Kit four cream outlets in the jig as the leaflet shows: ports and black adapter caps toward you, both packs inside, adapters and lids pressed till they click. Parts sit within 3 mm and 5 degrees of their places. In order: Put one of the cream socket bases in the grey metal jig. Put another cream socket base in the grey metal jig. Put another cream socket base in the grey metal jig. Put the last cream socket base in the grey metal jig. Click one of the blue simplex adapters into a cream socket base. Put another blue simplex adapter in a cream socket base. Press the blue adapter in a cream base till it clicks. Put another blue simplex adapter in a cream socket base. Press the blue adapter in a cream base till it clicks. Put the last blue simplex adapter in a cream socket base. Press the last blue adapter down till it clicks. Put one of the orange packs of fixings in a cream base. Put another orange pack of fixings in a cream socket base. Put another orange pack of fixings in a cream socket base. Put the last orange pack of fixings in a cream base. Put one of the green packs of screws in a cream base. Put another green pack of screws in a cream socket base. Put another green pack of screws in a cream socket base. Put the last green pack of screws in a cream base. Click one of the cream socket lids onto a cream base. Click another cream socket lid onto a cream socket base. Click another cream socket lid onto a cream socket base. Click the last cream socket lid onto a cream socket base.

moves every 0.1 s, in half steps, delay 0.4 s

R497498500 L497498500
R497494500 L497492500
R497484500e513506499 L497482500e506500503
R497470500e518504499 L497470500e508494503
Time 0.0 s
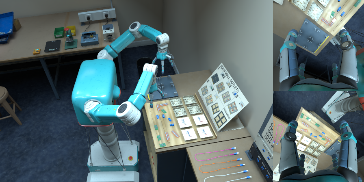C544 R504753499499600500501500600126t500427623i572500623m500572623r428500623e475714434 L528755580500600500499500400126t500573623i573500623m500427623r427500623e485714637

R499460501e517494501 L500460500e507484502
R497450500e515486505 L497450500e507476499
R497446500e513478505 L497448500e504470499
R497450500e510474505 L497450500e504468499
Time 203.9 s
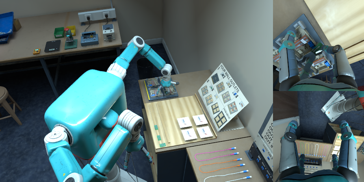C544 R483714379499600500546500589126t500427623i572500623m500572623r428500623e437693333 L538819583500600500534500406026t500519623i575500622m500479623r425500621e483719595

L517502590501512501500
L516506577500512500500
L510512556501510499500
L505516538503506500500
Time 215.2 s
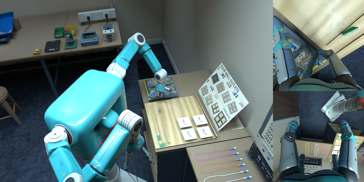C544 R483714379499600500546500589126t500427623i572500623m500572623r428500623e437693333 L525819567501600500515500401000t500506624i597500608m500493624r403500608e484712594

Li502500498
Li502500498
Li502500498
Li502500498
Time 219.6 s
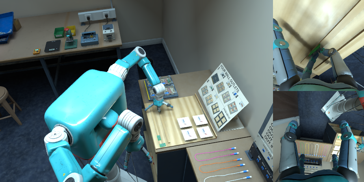C544 R483714379499600500546500589126t500427623i572500623m500572623r428500623e437693333 L521830541500600500509500400004t500508623i602500603m500491624r401500606e485739592

L500468500
L499470501
L497482500
hold
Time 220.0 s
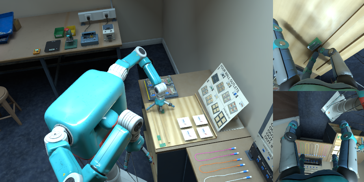C544 R483714379499600500546500589126t500427623i572500623m500572623r428500623e437693333 L523828542500600500509500400004t500508623i602500603m500491624r401500606e486737592

hold
Lt500504500m500497500
hold
Lt500504500m500497500
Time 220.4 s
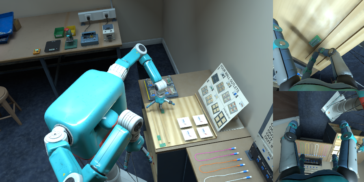C544 R483714379499600500546500589126t500427623i572500623m500572623r428500623e437693333 L523823542500600500509500400004t500508623i602500603m500491624r401500606e486733592

Lt500504500m500497500
Lt500504500m500497500
Lt500504499m500497500
Lt500504499m500497500
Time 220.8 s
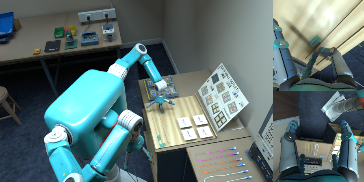C544 R483714379499600500546500589126t500427623i572500623m500572623r428500623e437693333 L523823542500600500509500400009t500512623i602500603m500490624r401500606e486733592

Lt500504499m500497500
Lt500505500m500497500
Lt500506501m500497500
Lt500507501m500497500
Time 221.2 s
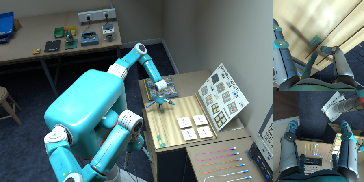C544 R483714379499600500546500589126t500427623i572500623m500572623r428500623e437693333 L523823542500600500509500400016t500516623i602500603m500486624r401500606e486733592

Lt500507501m500497500
L500494500t500506500m500497499
L500484500500502500500m500497500
L500476500500504500500m500497500
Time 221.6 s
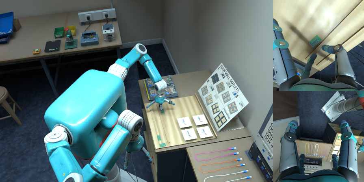C544 R483714379499600500546500589126t500427623i572500623m500572623r428500623e437693333 L523823542500600500509500400026t500523623i602500603m500483623r401500606e486733592

L509482495500506500500m500497499
L515496489500508500500m500497499
L513512491500506500500m500497500
L504520496500504500500m500495501
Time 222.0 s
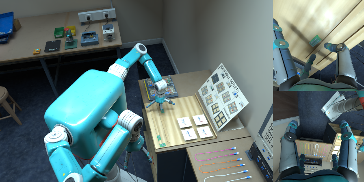C544 R483714379499600500546500589126t500427623i572500623m500572623r428500623e437693333 L523822542500600500508500400035t500529623i602500603m500481623r401500606e487732593

L500514500m500495501
Lm500495500
Lm500496500
Lm500497500
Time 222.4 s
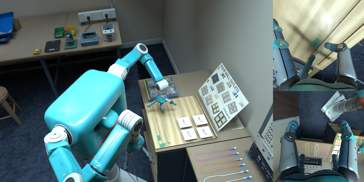C544 R483714379499600500546500589126t500427623i572500623m500572623r428500623e437693333 L526822540500600500503500400039t500530623i602500603m500477622r401500606e488734591

hold
hold
hold
hold
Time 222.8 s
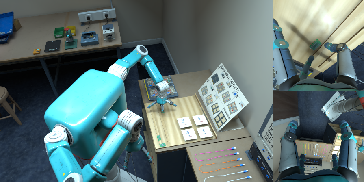C544 R483714379499600500546500589126t500427623i572500623m500572623r428500623e437693333 L526823540500600500503500400045t500530623i602500603m500471623r401500606e488735591

hold
hold
hold
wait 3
L504502507501502499500
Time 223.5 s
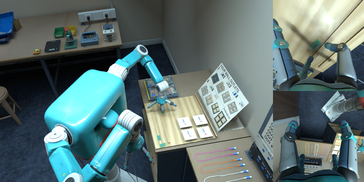C544 R483714379499600500546500589126t500427623i572500623m500572623r428500623e437693333 L526823540500600500503500400046t500530623i602500603m500470623r401500606e488735591

L506508513
L505518509
L500524503
L497522500
L500518500
L500512500
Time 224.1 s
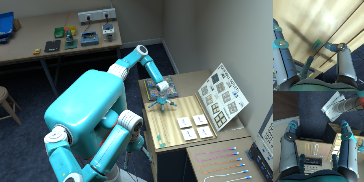C544 R483714379499600500546500589126t500427623i572500623m500572623r428500623e437693333 L527825541501600501502501400046t500530623i602500603m500470623r401500606e488736591

L499506501
hold
hold
L500498500
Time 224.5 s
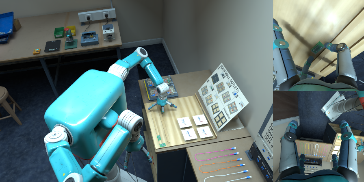C544 R483714379499600500546500589126t500427623i572500623m500572623r428500623e437693333 L527830541500600501502501400046t500530623i602500603m500470623r401500606e488740590

hold
Lt500496500i495500505m500504500r502500502
Lt500495500m500505500
hold
Lt500495500i498500502m500505500
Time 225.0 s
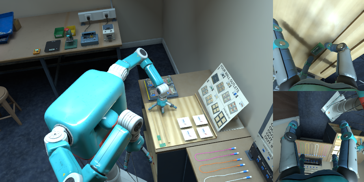C544 R483714379499600500546500589126t500427623i572500623m500572623r428500623e437693333 L527831541500600501502501400046t500530623i602500603m500470623r401500606e487741590

Lt500495500m500505500
Lt500495500m500505500
Lt500498499i499500501m500504499
Lt500495497i498500502m500509496r503500503
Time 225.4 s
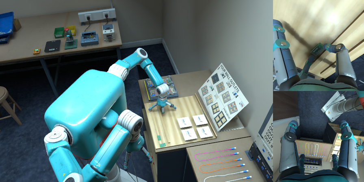C544 R483714379499600500546500589126t500427623i572500623m500572623r428500623e437693333 L527831541500600501502501400036t500524623i597500608m500475623r403500608e487741590

Lt500494497i496500503m500511496r505500504
Lt500494498i495500504m500510496r505500504
Lt500493498i495500504m500510496r505500504
Lt500492497i495500504m500512495r505500504
Lt500492497i495500504m500513495r505500504
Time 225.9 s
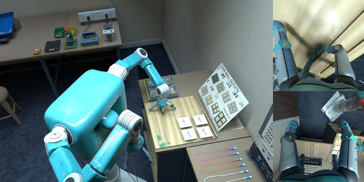C544 R483714379499600500546500589126t500427623i572500623m500572623r428500623e437693333 L527830542501600501502501400027t500520622i595500610m500480622r405500610e487741590

L499496501t500491496i494500504m500514494r506500504
L499480501t500490496i495500504m500516493r505500503
L500462503i495500503r505500503
L498454515i496500502r505500503
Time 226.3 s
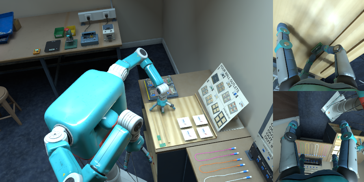C544 R483714379499600500546500589126t500427623i572500623m500572623r428500623e437693333 L527830541501600501502501400027t500520622i589500615m500479622r411500615e487741590

L494456535500498500500t500489495i498500501r505500503
L493466563500496500500i497500502r504500502
L490480584500496500500i496500502
L488490594500496500500e494416500
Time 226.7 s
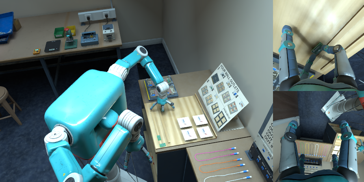C544 R483714379499600500546500589126t500427623i572500623m500572623r428500623e437693333 L527825542501600501502501400026t500520623i583500618m500480623r417500618e488737591

L488494597500496500500i499500500r502500501e497428494
L490496599500496500500i498500501r503500501
L488498597501496501500e484466501
L488496597503496500500e444508524
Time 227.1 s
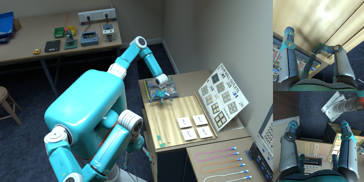C544 R483714379499600500546500589126t500427623i572500623m500572623r428500623e437693333 L525819557501600501504501400026t500520623i579500620m500480623r421500621e487719593

L487496598501494499500e410540538
L485496600e405560535
L488498597500496500500e414566524
L488500594e433566512
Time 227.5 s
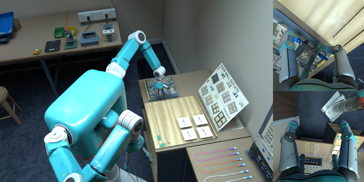C544 R483715379499600500546500589126t500427623i572500623m500572623r428500623e437693333 L523819577500600501507501400026t500520623i577500621m500480623r424500622e485706592

L489500591503496500500e450554505
L489502586503496500500e476536500
L490508572500496500500e490526498
L493514552
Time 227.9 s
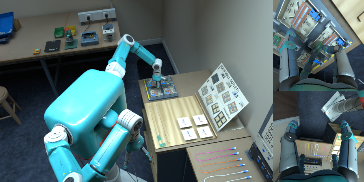C544 R483714379499600500546500589126t500427623i572500623m500572623r428500623e437693333 L521819601500600500511500401026t500520623i577500622m500480623r425500622e462721600

L497516532500498500500
L499510517
hold
hold
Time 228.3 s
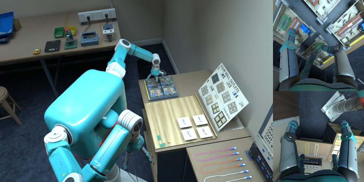C544 R483714379499600500546500589126t500427623i572500623m500572623r428500623e437693333 L519821617500600500514500401026t500520623i577500622m500480623r425500622e459728600

hold
L499504501
L497510503
L496514501
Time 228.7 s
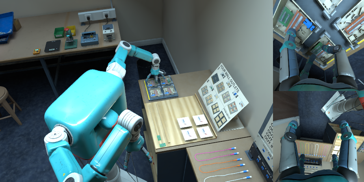C544 R483714379499600500546500589126t500427623i572500623m500572623r428500623e437693333 L518823619500600501514501401026t500520623i577500622m500480623r425500622e460730600

L497516500
L500512500
L499506501
L497502500
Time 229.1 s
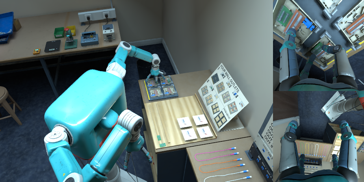C544 R483714379499600500546500589126t500427623i572500623m500572623r428500623e437693333 L518825620500600501514501401026t500520623i577500622m500480623r425500622e460732599

L497500500
hold
hold
Lt500504499i505500497m500497499r493500496
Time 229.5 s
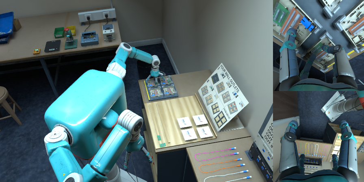C544 R483714379499600500546500589126t500427623i572500623m500572623r428500623e437693333 L518827620500600501515501401026t500520623i577500622m500480623r425500622e460733599

Li507500496
Lt500504499i507500496r493500496
Lt500507500i507500496m500496500r493500496
Lt500506501i507500496m500495501r493500496
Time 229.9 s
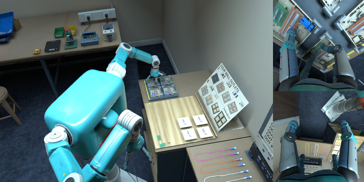C544 R483714379499600500546500589126t500427623i572500623m500572623r428500623e437693333 L518827620500600501514501401027t500520623i577500621m500480622r423500621e460733599

Li506500496m500494501r493500496
Lt500502501m500494501r494500495
Li502500498m500496501r494500495
Li503500498r494500495
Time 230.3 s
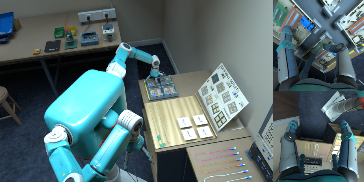C544 R483714379499600500546500589126t500427623i572500623m500572623r428500623e437693333 L518827620500600501514501401036t500527622i585500617m500477622r416500617e460733599

Li503500498r494500495
hold
Li502500498r496500497
L500496500i502500498
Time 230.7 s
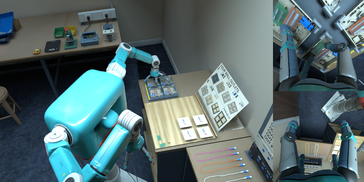C544 R483714379499600500546500589126t500427623i572500623m500572623r428500623e437693333 L518827620500600501514501401045t500530623i588500616m500471623r407500611e460733599

L500480500i502500498
L499462496i503500498r499500499
L497462470i503500498r498500498
L497472438
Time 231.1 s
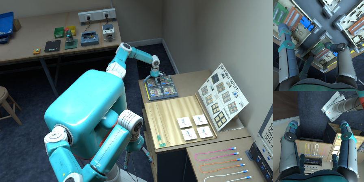C544 R483714379499600500546500589126t500427623i572500623m500572623r428500623e437693333 L518827620500600501514501401046t500530623i589500615m500471623r402500606e460733599

L498484412500498500500i502500498r499500499e477494502
L499492398i502500498r499500499e469526499
L499496392i502500498r499500499e482526498
L500498390i503500498
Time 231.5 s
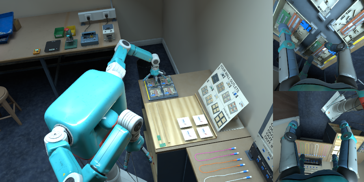C544 R483714379499600500546500589126t500427623i572500623m500572623r428500623e437693333 L518821615500600501514501401046t500530623i590500614m500471623r400500605e459728600

L498498391i503500498r499500499
L498498391
L498498391i502500498
L498498391i502500498
